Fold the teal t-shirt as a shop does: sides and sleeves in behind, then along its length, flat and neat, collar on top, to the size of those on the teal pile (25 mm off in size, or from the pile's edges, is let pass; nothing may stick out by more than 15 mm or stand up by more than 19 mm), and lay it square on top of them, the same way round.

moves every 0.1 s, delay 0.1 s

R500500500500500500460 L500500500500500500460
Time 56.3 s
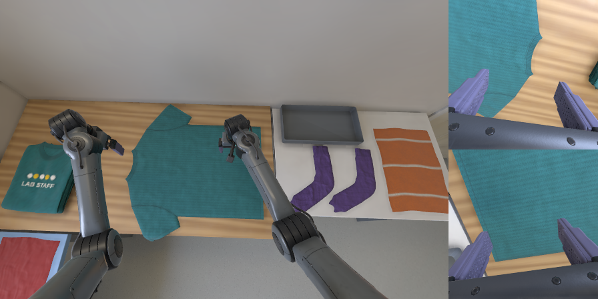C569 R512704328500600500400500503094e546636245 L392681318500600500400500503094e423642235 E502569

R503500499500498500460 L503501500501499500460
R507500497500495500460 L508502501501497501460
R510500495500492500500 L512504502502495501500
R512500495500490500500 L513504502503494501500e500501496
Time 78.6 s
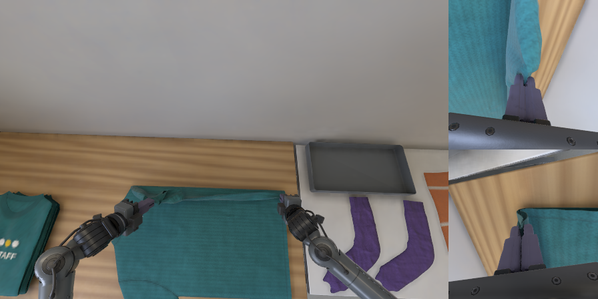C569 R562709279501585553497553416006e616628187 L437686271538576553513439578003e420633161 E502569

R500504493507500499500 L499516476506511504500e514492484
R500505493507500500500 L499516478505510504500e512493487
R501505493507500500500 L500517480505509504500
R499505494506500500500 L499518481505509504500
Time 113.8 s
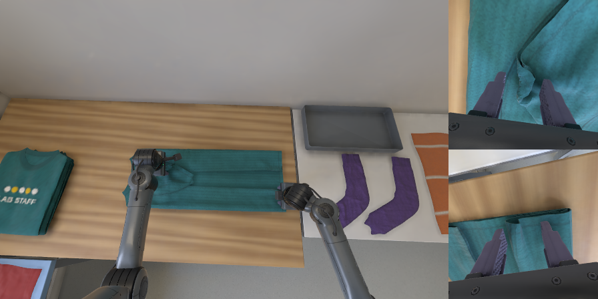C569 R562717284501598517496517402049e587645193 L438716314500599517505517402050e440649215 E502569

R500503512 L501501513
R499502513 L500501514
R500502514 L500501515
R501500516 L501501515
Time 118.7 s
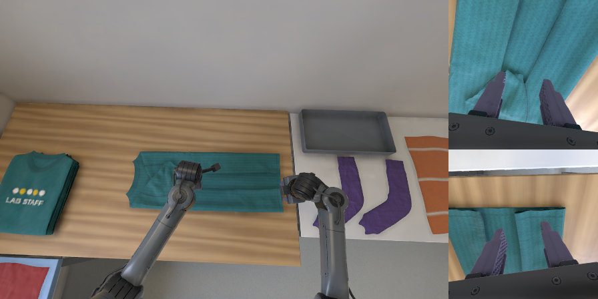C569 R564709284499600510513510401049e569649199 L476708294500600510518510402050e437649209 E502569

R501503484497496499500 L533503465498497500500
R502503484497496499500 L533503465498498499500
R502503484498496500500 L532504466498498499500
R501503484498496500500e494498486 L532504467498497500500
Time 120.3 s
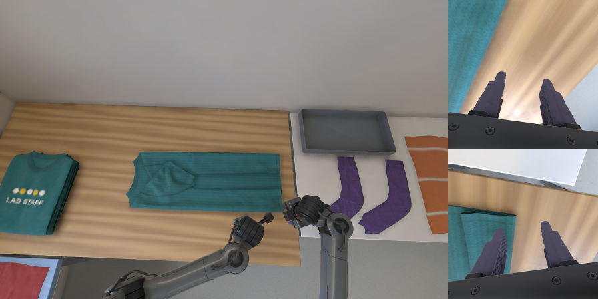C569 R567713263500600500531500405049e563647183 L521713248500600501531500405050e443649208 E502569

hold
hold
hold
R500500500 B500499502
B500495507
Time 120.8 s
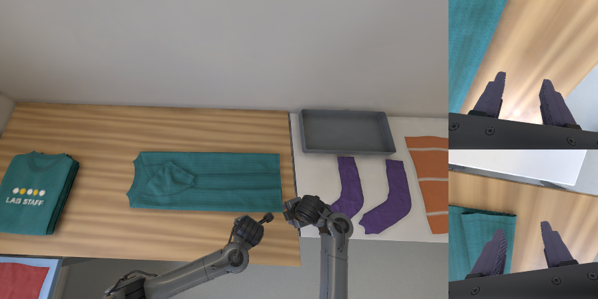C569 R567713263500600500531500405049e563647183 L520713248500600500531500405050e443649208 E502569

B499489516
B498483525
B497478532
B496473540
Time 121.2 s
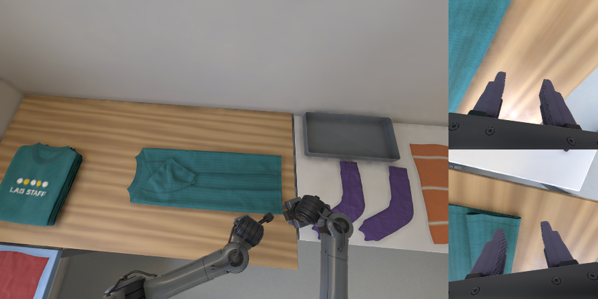C569 R567713263500600500531500405049e563647183 L520713248500600500531500405050e443649207 E502569

B496469547
B496464554
B496460559
B496456565
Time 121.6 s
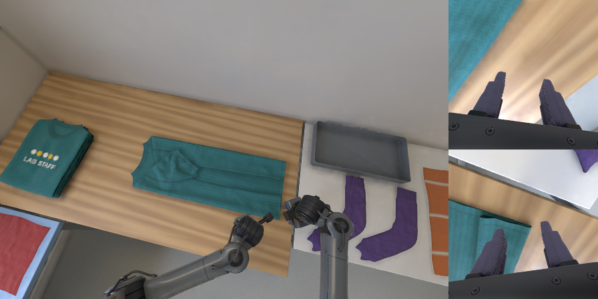C569 R566713263500600500531500405049e563647183 L520713248500600500531500405050e443649207 E502569

B496453570
B496451574
B495449577
B495447579
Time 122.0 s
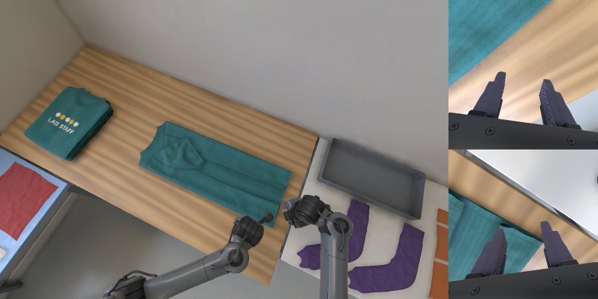C569 R567713263500600500531500405049e563647183 L520713248500600500531500405050e443649207 E502569

B495445580
B496445581
B496446581
B496447580
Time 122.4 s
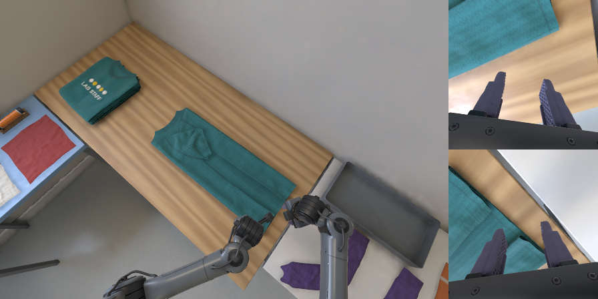C569 R567713263500600500531500405049e563647183 L520713248500600500531500405050e443649207 E502569

B496448578
B495449575
B495452571
B496455567
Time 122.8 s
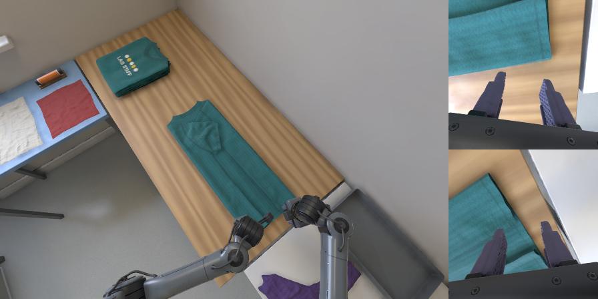C569 R567713263500600500531500405049e563647183 L521713248500600500531500405050e443649208 E502569

B496459561
B496463556
B496467549
B497472542
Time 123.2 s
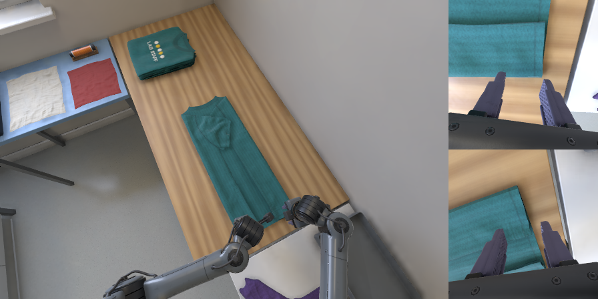C569 R567713263500600500531500405049e563647183 L520713248500600500531500405050e443649208 E502569

B497476535
B498482527
B498488519
B499493511
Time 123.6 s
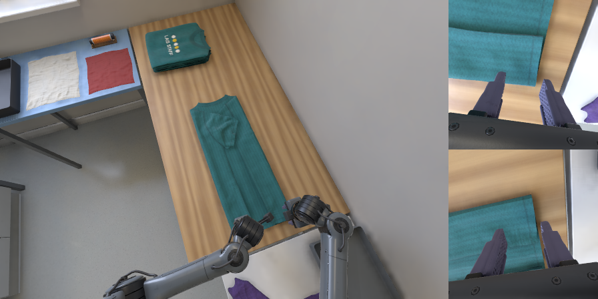C569 R567713263500600500531500405049e562647183 L521713248500600500531500405050e442649208 E502569

hold
hold
hold
hold
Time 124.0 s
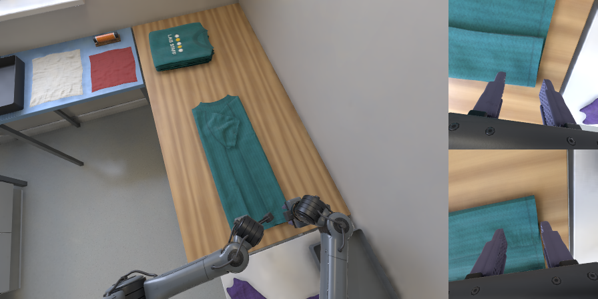C569 R566713263500600500531500405049e563647183 L520713248500600500531500405050e443649208 E502569

hold
hold
hold
R500505501500500500494 L500505500500500500494
R500510501 L500510500
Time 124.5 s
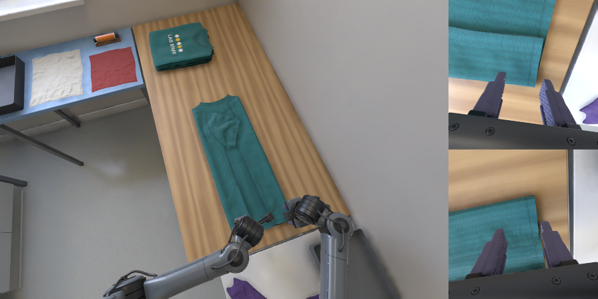C569 R567713263500600500531500405049e563647183 L520713248500600500531500405050e443649208 E502569

R501514500 L500514499
R500517500 L500516499
R499518500 L500518499
R500519501 L499519500
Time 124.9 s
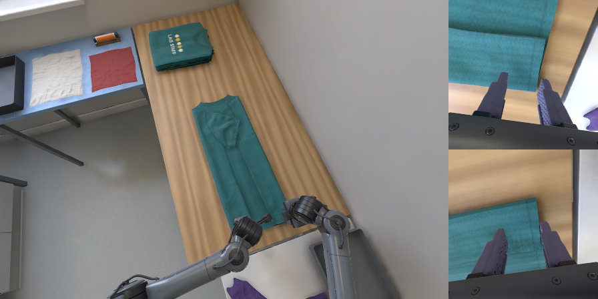C569 R567719263500600500531500405043e575646183 L520719248500600500531500405044e445649205 E502569

R500519500500499500500 L499518500
R500517500 L500517500
R500514500 L500515500
R500512501 L499512499500499500500
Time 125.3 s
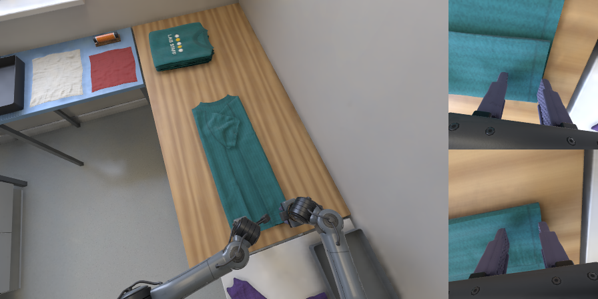C569 R567728263500600500531500405043e586644186 L520728248500600500531500405044e449648201 E502569

R500508501 L499507500
R500504500 L500504500
R499503500 L500503500
hold
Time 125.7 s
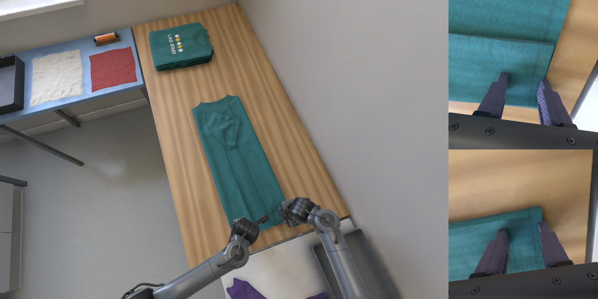C569 R567730264500600500532500405044e588644187 L520730248500600500532500405044e450648201 E502569

hold
R498502502500500500490 L498502503500500500490
R498502504500500500490 L497502505500500500490
R498502504501500500490 L497502505500500500490
hold
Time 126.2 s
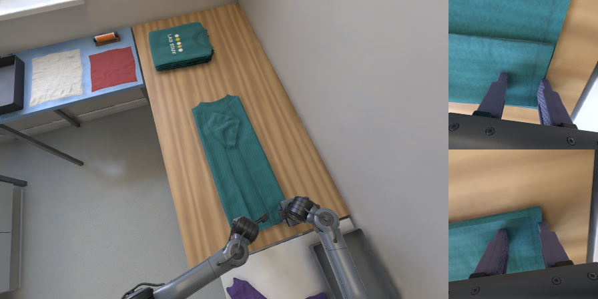C569 R566730264500600499532499405043e587644188 L520730248500600500532500405044e450648201 E502569

R499502500500500501497 L499502500500500501497
hold
R499502499500500500500
R499502499
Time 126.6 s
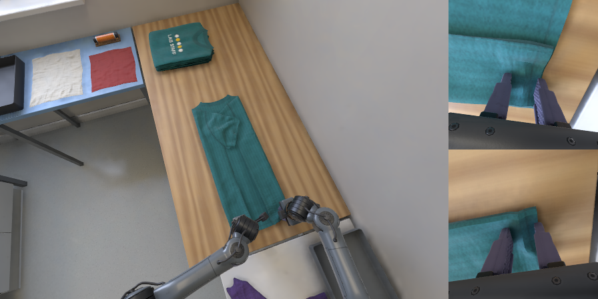C569 R566730265500600500532500405032e587644188 L520730249500600500532500405034e451648201 E502569

hold
hold
R498502502500500500490 L498502502500500500490
R497502504500500500490 L497502505500500500490
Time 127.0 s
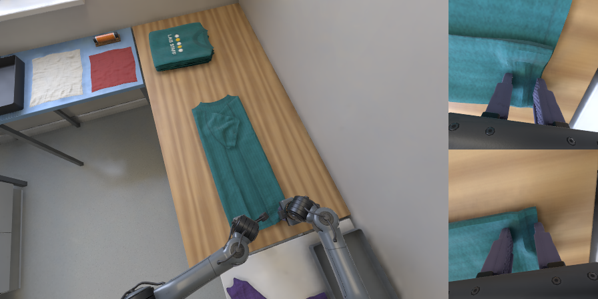C569 R566730265500600500532500405032e587644189 L520730249500600499532500405022e451648201 E502569

R497502504500500500490 L497502504500500500497
hold
hold
R499502499500500501497
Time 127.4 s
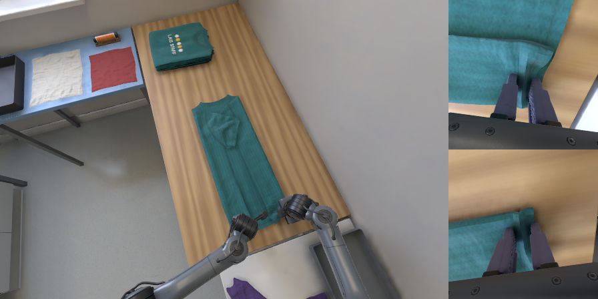C569 R566730267500600500532500405023e587644189 L519730250500600499532499405020e451648201 E502569

hold
hold
hold
R499503502500500500490 L498502503501500501490
R498503504500500500490 L497502505501500501490
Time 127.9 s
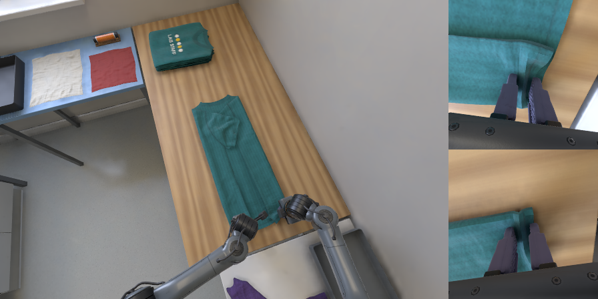C569 R566730267500600500532500405015e586644190 L519730250500600499532499405020e451648202 E502569

R498502503500500500494 L497502504500500500490
R499502501500500500494
R499503499500500500495 L498502500500500500493
R499503499500500500495 L498502500500500500495
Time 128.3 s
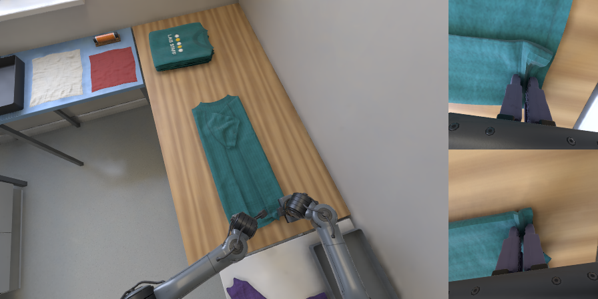C569 R565730268500600500532500405009e586645190 L519730252500600500531500405011e451648202 E502569

L498502500500500501495
L498502500500500501495
L499502500
hold
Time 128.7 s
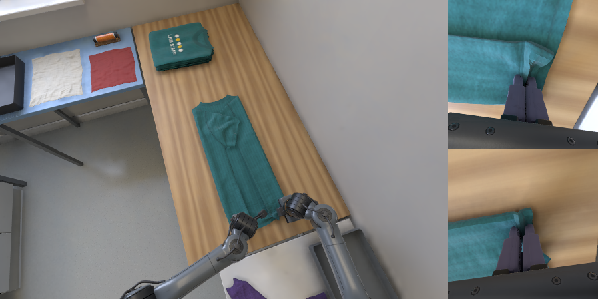C569 R565730268500600500532500405008e586645190 L519730252500600499532500405005e451648202 E502569

hold
Re494501496 L499502500500500500490
Re483503490
Re478503487
Re478502488
